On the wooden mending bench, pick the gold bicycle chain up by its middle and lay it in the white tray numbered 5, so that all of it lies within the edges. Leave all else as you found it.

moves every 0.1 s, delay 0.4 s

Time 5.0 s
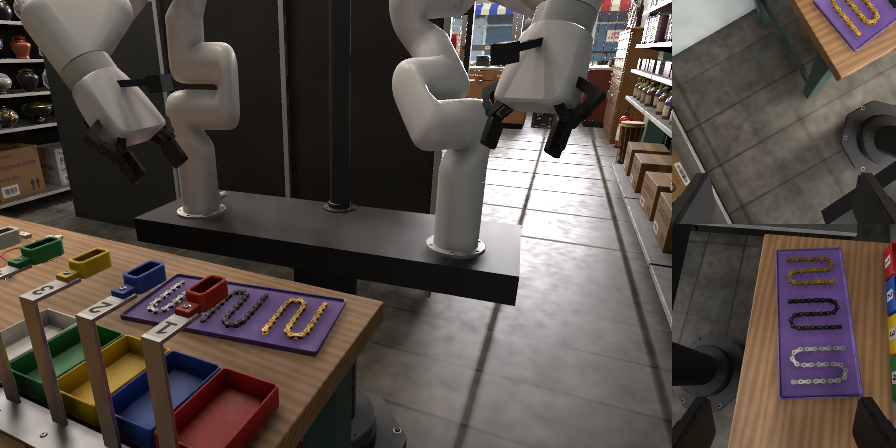C520 R436543426557580481467501405089e413459537 L564531406468591473442504582089e549473524

hold
R501501499500501500500
R503502498500503500500
R509504497500507500500
R514506495499511500500
R518508493499515500500
R521511491499519500500
R523512490498520500500
R524512490498521500500
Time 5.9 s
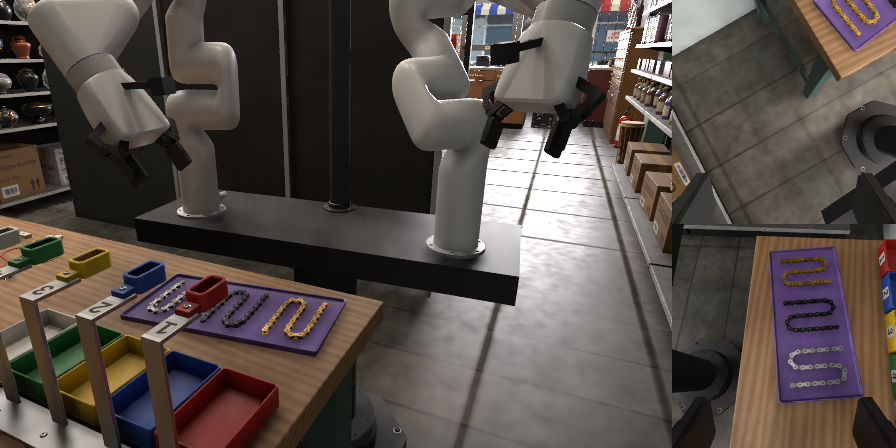C520 R439544424555580476459501409089e414459538 L564531406468591473442504582089e549473524

R522512490498521500500
R523512491498521500500
R523512490498520500500
R523513490499520500486
R519511491499518500500
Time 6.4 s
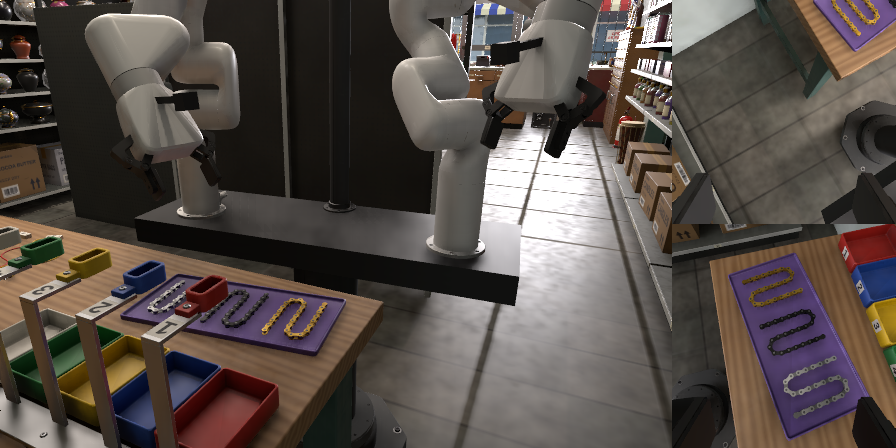C520 R449550419544579458431500428089e416459538 L564531406468591473442504582089e549473524

R514507494498514500500
R510504495498510500500
R509504496499508500500
R508504495499508500500
R510503495499508499486
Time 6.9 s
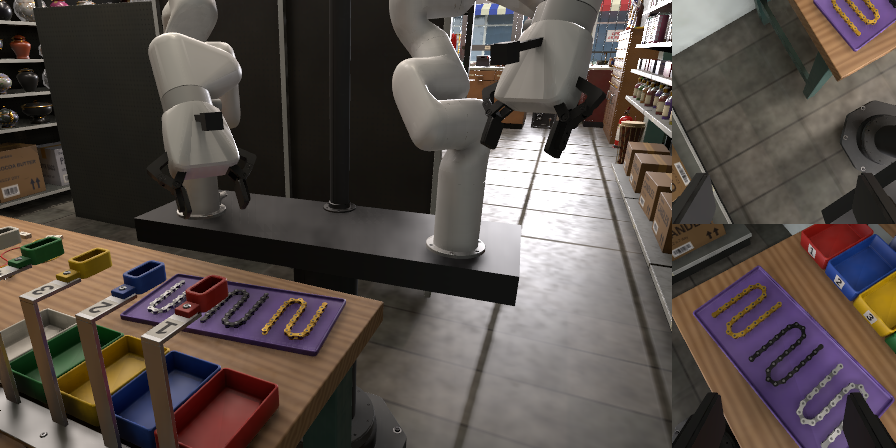C520 R459555415529578445412499452075e419460531 L564531406468591473442504582089e549473524

R511505497499507499500
R512506498500508500500
R511506498500508500500
R509504497499508500500
R510507496499511500486e527505500
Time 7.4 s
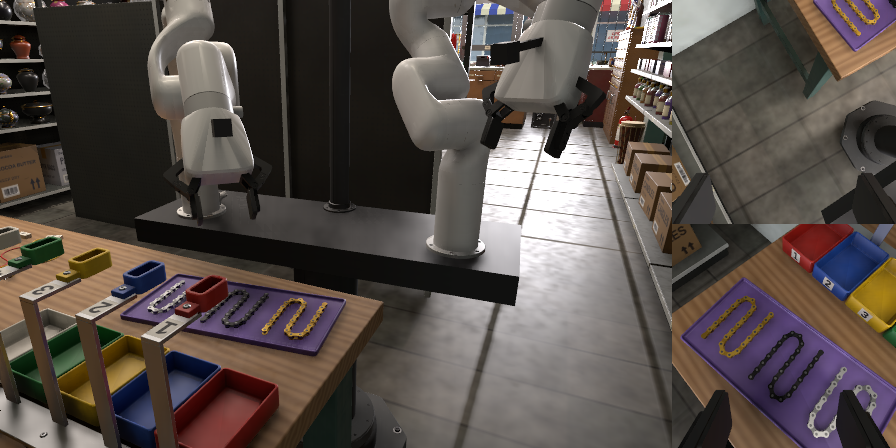C520 R463557413521577440406499465061e420461527 L564531406468591473442504582089e549473524

R517508493499515500500e540509502
R523511491499518500480
R523511487498520500500
R525515486499520500482
R528518485499519500500
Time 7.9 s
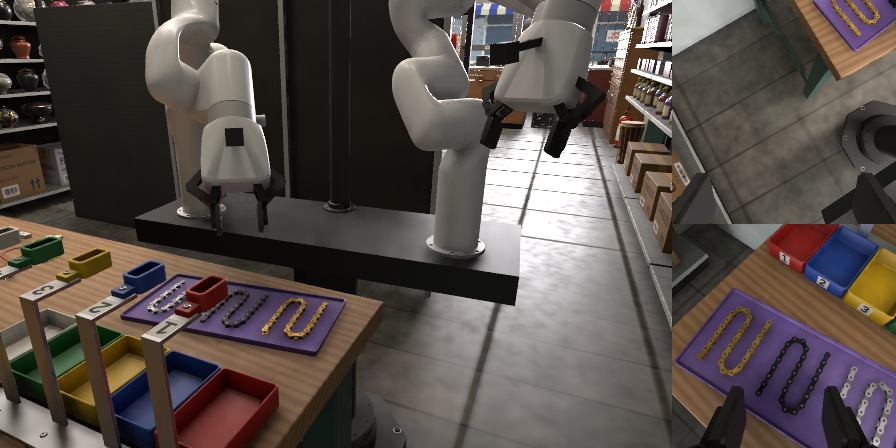C520 R470561411510577437402499483047e432464525 L564531406468591473442504582089e549473524

R528520483499518500500
R525520484499516500500
R521517486499513500500
R513513491499509500500
R508508495499505500500
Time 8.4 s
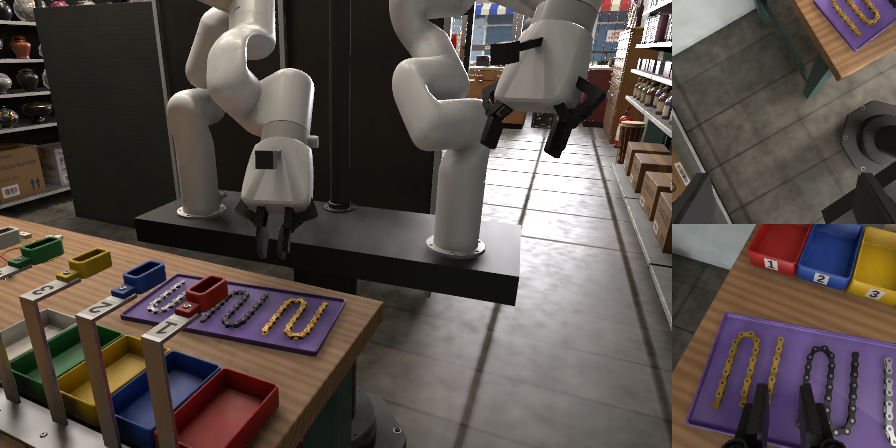C520 R482568403489575435401499516021e454475523 L564531406469591473442504582089e549473524

hold
hold
hold
hold
R500505497
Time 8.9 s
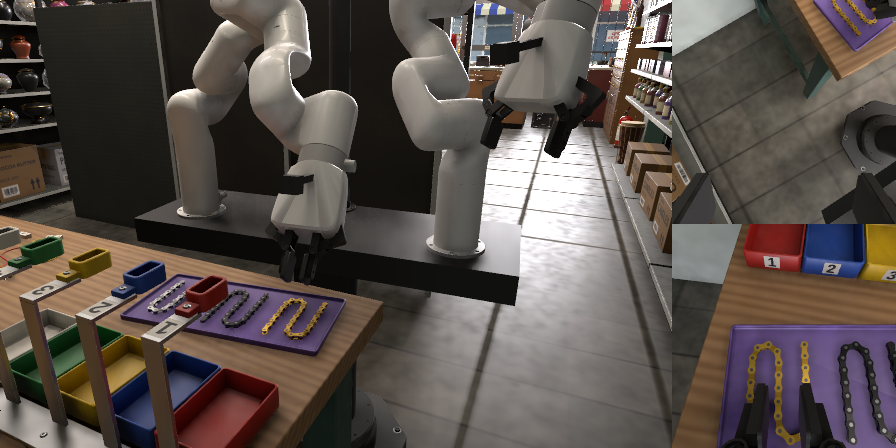C520 R489574399480575436404500530021e463483520 L564531406468591473442504582089e549473524

R499510494
R498517490501499499500
R499519489
R499518490
R500516494
R499509495
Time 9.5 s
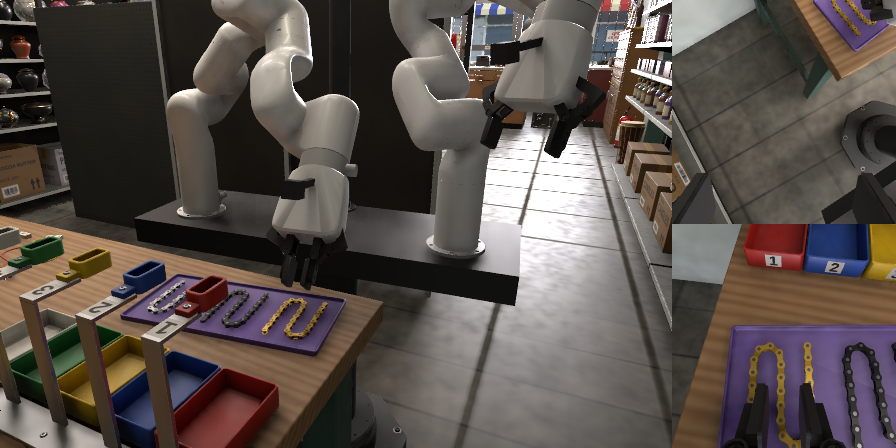C520 R489576398480575437405499530021e464485518 L564531406468591473442504582089e549473524

R498506497
hold
hold
hold
R500500500500500500479
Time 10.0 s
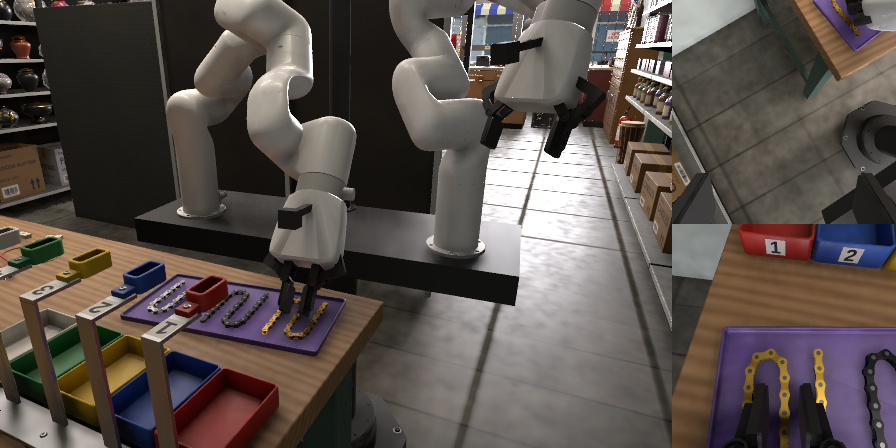C520 R488584393481575437404500529021e466490514 L564531406468591473442504582089e549473524

hold
hold
hold
hold
hold
hold
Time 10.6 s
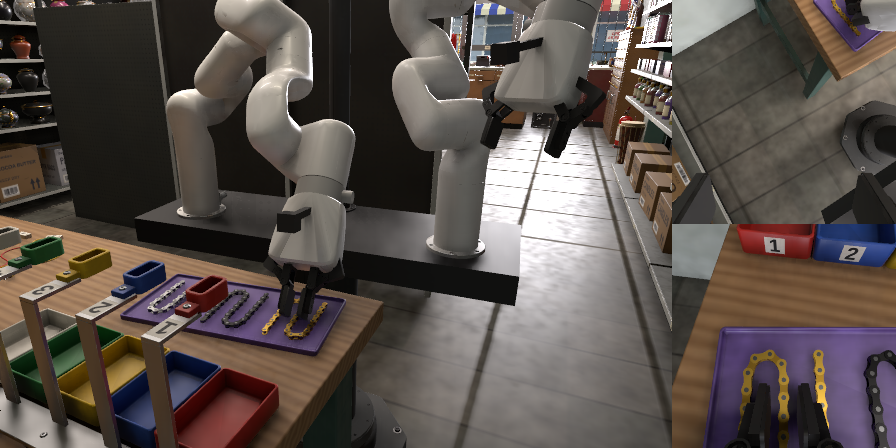C520 R488584393481575437404500529006e466490514 L564531406468591473442504582089e549473524

hold
R500497500
R500492500499500500500
R500484500
R500477500498500501500
R500466500497500501500
R501460501497500501500
R500451500497500501500
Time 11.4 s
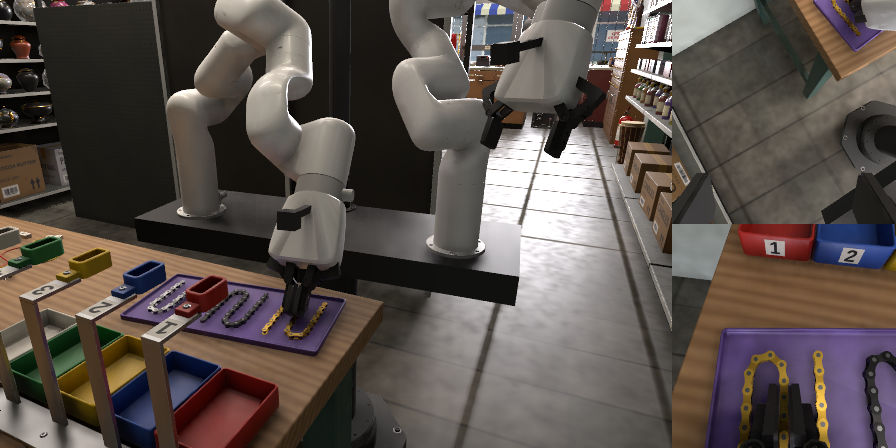C520 R488581394481575436404501529005e465488515 L564531406468591473442504582089e549473524

R499447500496500502500
R498446501496500502500
R495450501496500502500
R486456498496500501500
R479465497497500501500
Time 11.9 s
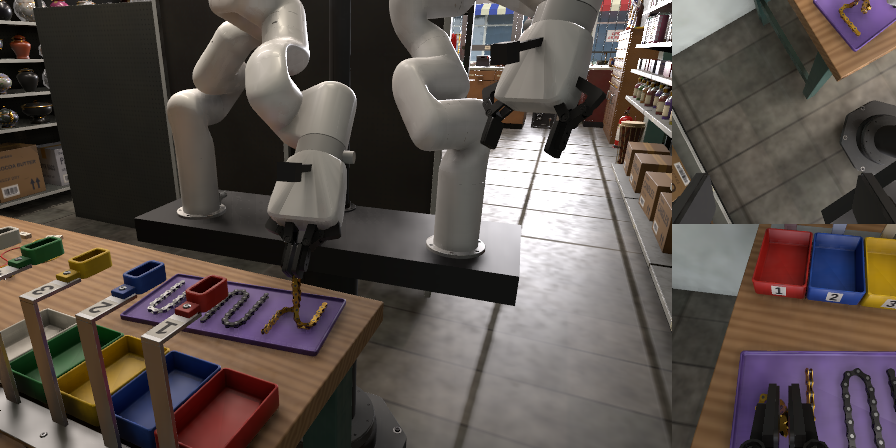C520 R488563394481571432404501528006e460480522 L564531406468591473442504582089e549473524

R471476497497500502500
R469481496497499501500
R466491496498500501500
R467495495
R474500497499500500500
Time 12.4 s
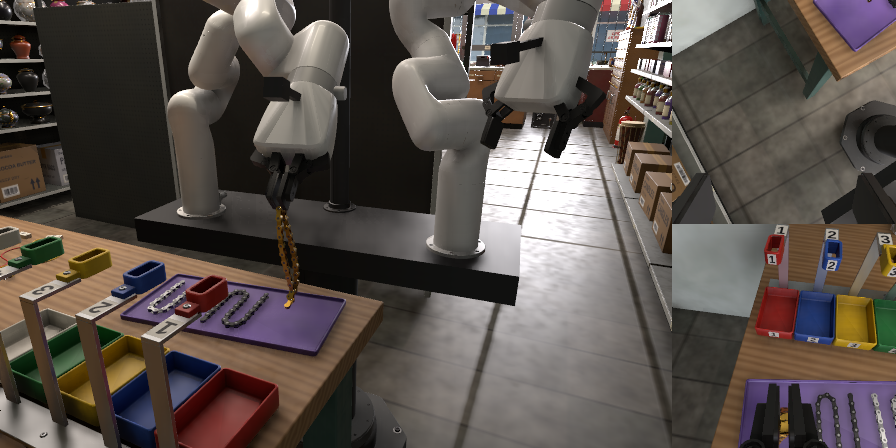C520 R482540393479566428404500528006e452472527 L564531406468591473443504582089e549473524

R479499497
R489500499
R495499499
hold
hold
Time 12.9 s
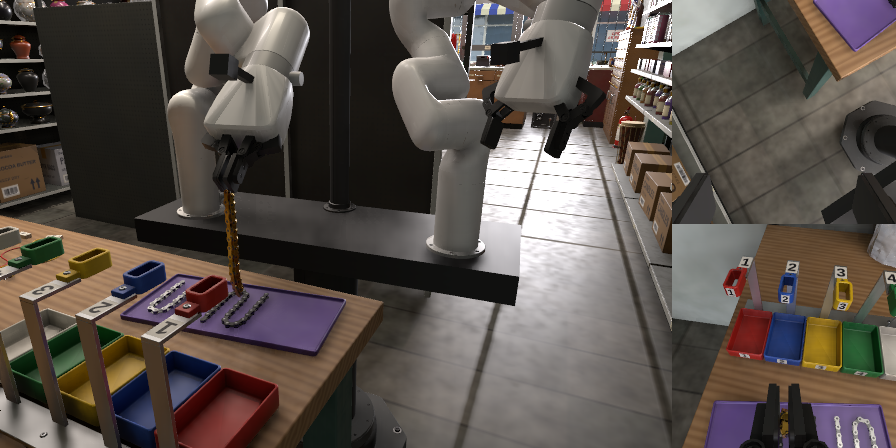C520 R467537391479563425404500527006e446469528 L564531406468591473442504582089e549473524

hold
R500500500
hold
hold
R499500500
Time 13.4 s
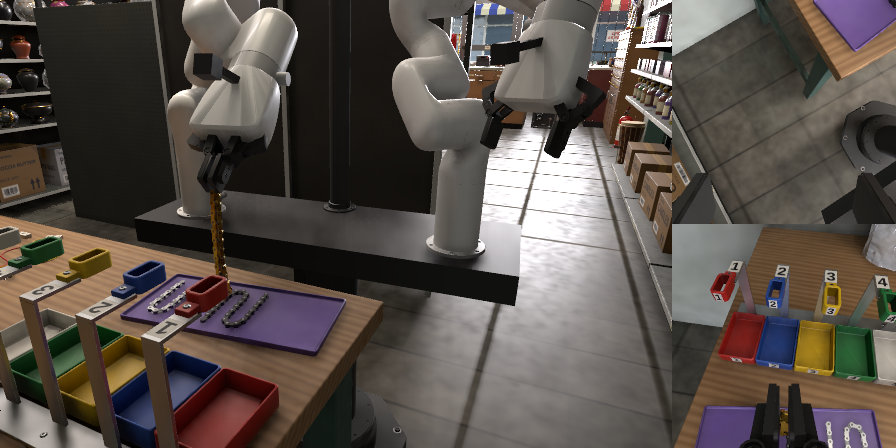C520 R464537391479563425404500527006e446468528 L564531406468591473442504582089e549473524

R497500500
R492500500
R485499499499500500500
R477499497
R468500495499499501500
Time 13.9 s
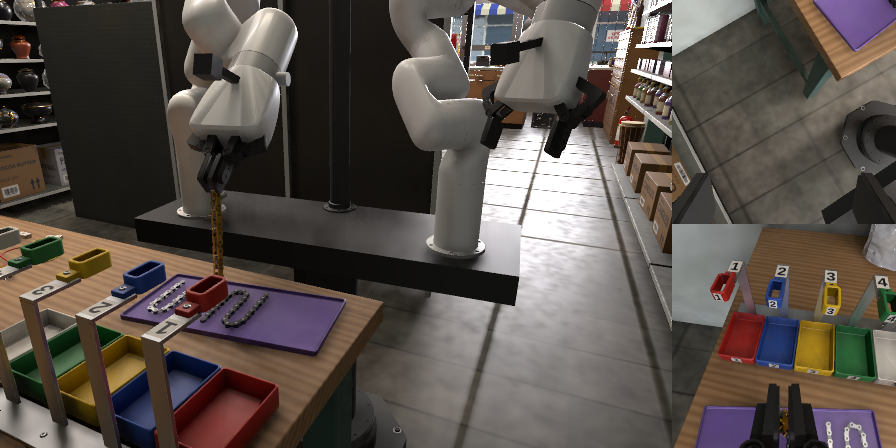C520 R464537391479563425404500527006e446468528 L564531406468591473442504582089e549473524

R459500494499499501500
R451500494498500500500
R447499493498500500500
R445500493498499500500
R444500492498499500500
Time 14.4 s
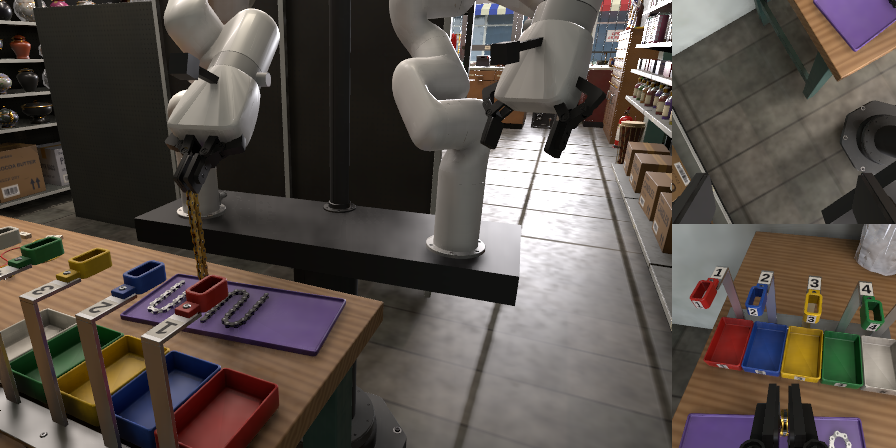C520 R453537390479562424404499527006e443467527 L564531406468591473442504582089e549473524

R448500494498499500500
R453501494498499501500
R461503495498500501500
R468507496
R479513498499500500500
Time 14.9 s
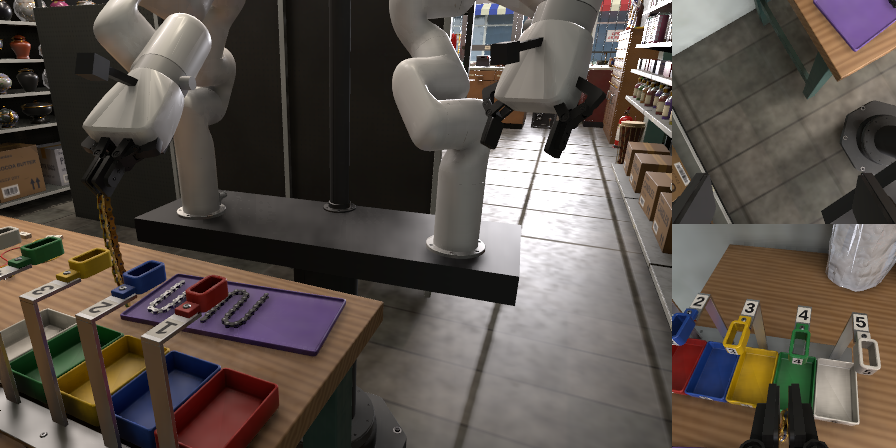C520 R424537386479559422403500526006e437466522 L564531406468591473442504582089e549473524

R485518500
R495523504
R501522506
R503522507499500500500
R502524505
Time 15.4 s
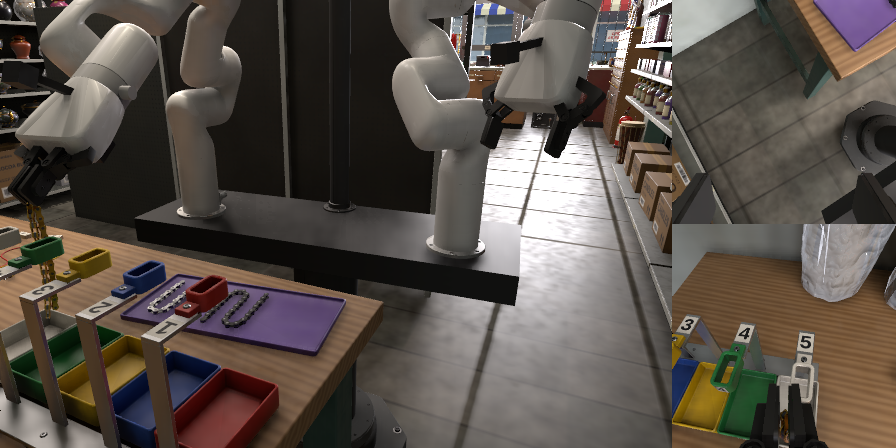C520 R409540384479558421403500526006e437469515 L564531406468591473442504582089e549473524

R501525500
R498526495
R495526489
R493527486
R493526487
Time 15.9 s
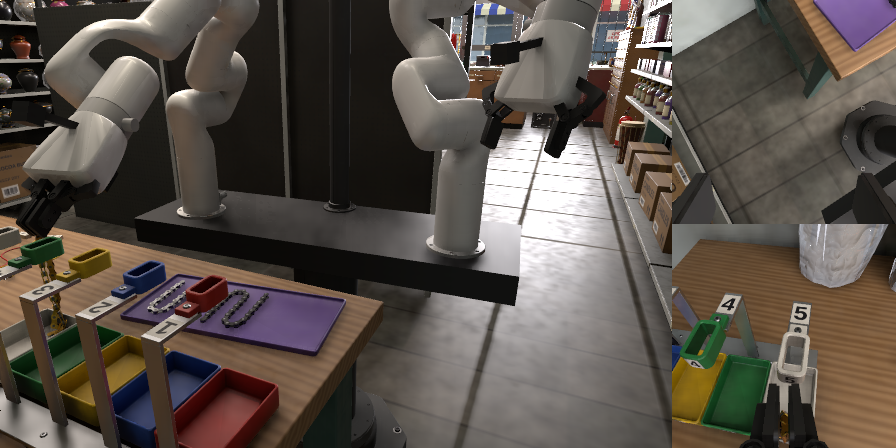C520 R410552387479557421403500526006e448477509 L564531406468591473442504582089e549473524

R496526490e507526479
R499525496e511526484
R500525501
R501524504
R501522503
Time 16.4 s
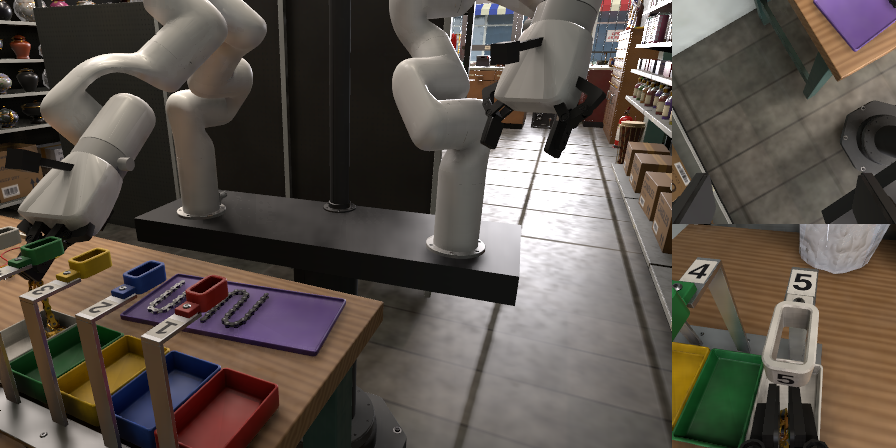C520 R407565381479557421403500526005e452489498 L564531406468591473442504582089e549473524

R502518502
R500513501
R500507501
R500503500
hold
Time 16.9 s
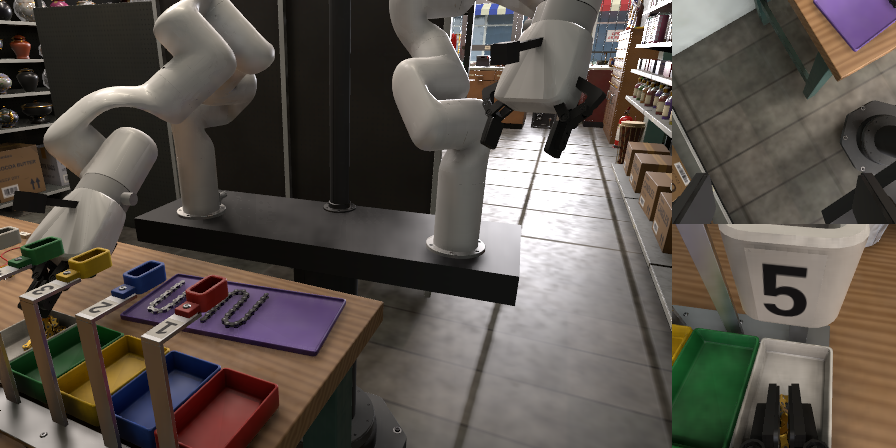C520 R407577382479557421403500526005e456499494 L564531406468591473442504582089e549473524

hold
hold
R500499500500500500518
hold
R500500500
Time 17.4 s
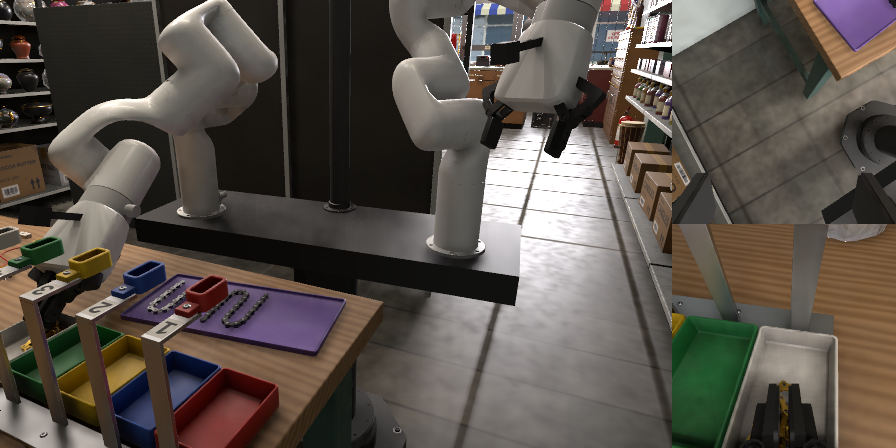C520 R407580382479557421403500526005e457501493 L564531406468591473442504582089e549473524

hold
R500500500
R501497503
R502492507
R504484514
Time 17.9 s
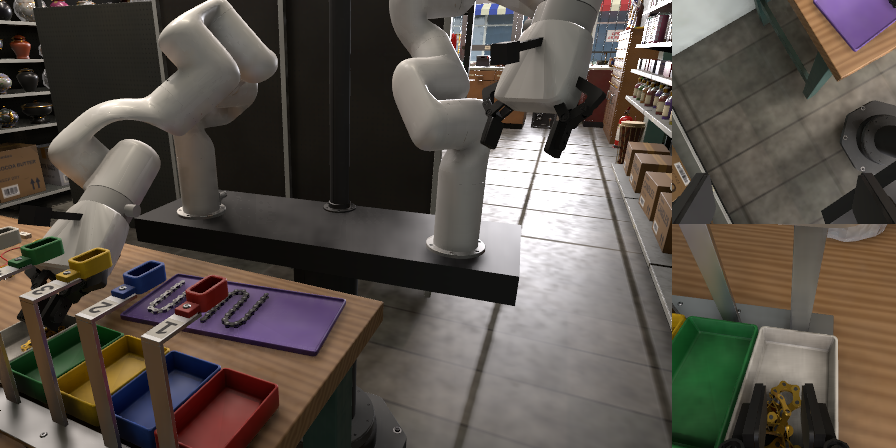C520 R407580382479557421403500526024e457500493 L564531406468591473442504582089e549473524

R505477521500500500540e506479522
R507469527500500500540e506473531
R508467530500500500540
R507467529500500500540
R507473526501500500530
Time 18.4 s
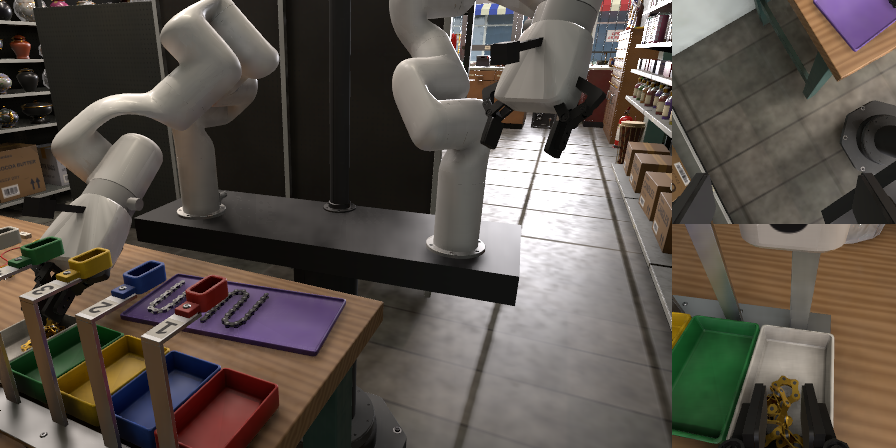C520 R409576386479557420403500526024e459495498 L564531406468591473442504582089e549473524

R504480518
R503489511
R501494505
hold
hold
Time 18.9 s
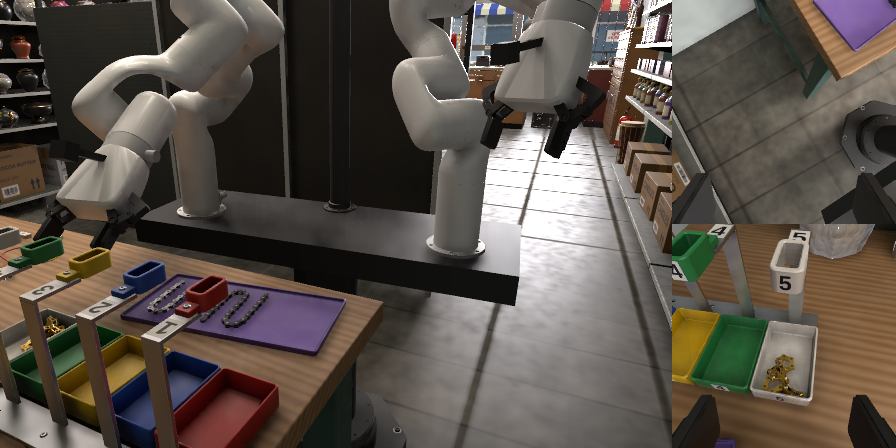C520 R412560400479557420403500525089e458481515 L564531406468591473443504582089e549473524

R500500500
hold
hold
hold
hold
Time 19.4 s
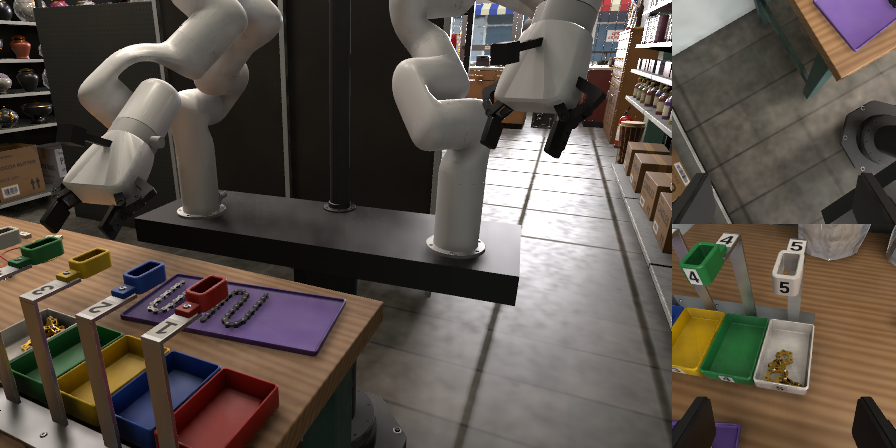C520 R413558402479557421403500526089e458479518 L564531406468591473442504582089e549473524

hold
hold
hold
hold
hold
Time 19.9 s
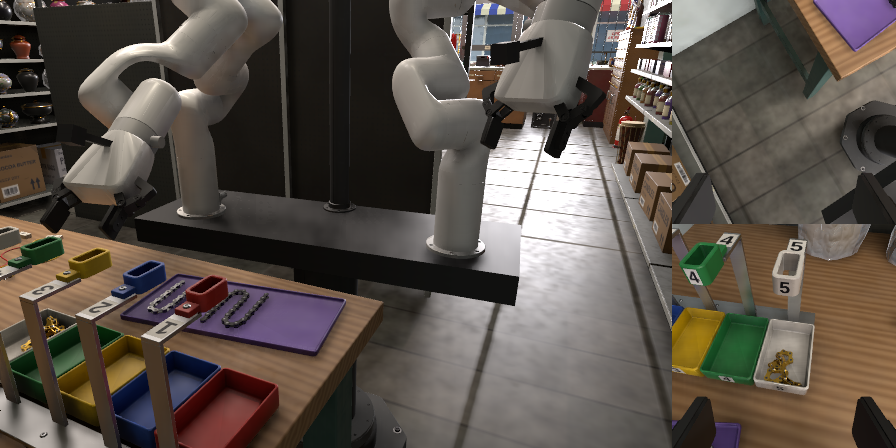C520 R413558402479557421403500526089e458479518 L564531406468591473442504582089e549473524

hold
hold
hold
hold
hold
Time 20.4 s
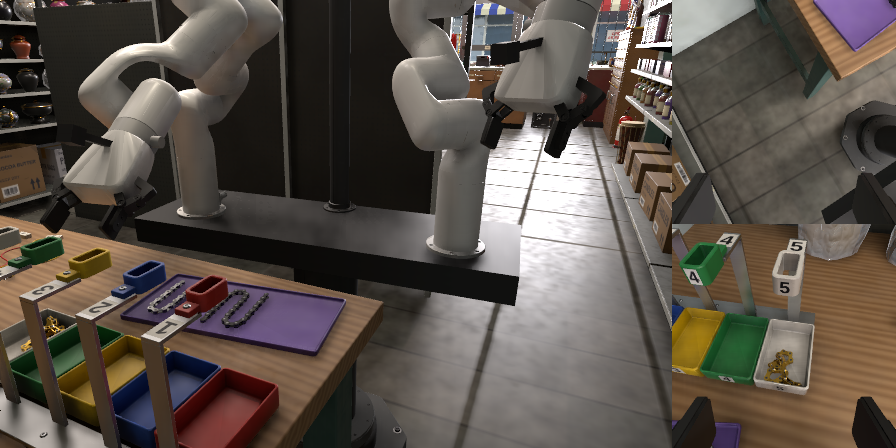C520 R413558402479557421403500526089e458479518 L564531406468591473442504582089e549473524

done
